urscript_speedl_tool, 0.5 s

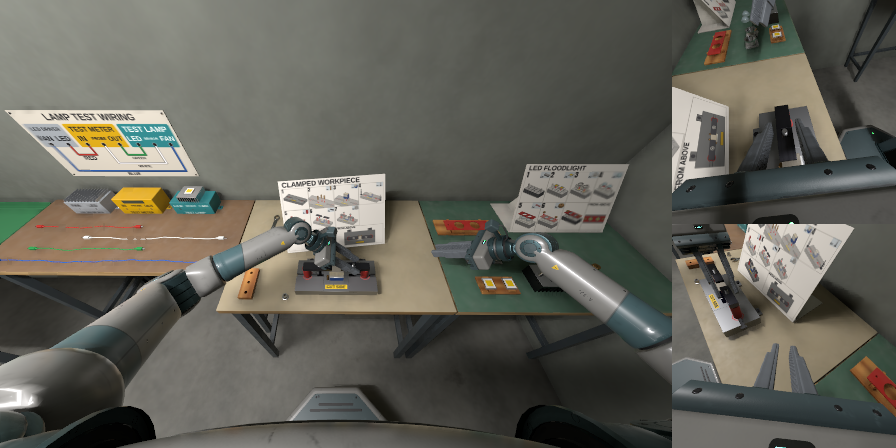R 346 628 440, -55 70 45, 64 1 77, 20. L 66 691 422, 70 71 -3, -3 0 -100, 42. Base. Head 0 48. Camera 793, 0 75 67, 100 0 0

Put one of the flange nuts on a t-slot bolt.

speedl(in_tool([0.040, -0.055, 0.040, 0.01, -0.15, -0.01]), a=5) # right
rq_move(216) # right
speedl(in_tool([-0.004, -0.006, -0.153, 0.04, 0.00, -0.04]), a=5) # left
rq_move(172) # left
set_base([0.000, 0.000, 0.000])
set_head([0.00, 0.00])
